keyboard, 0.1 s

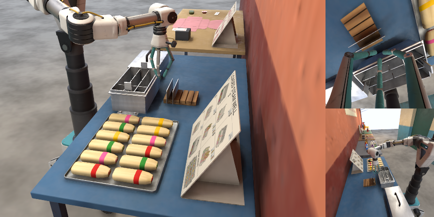R -17 554 1313, 0 100 1, -94 0 -33, 21, tips 0 -17 199, 15 8 199, -15 8 199. Base. Camera 689, -1 49 87, 100 1 0

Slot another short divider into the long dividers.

> d9 f2 w2 e4
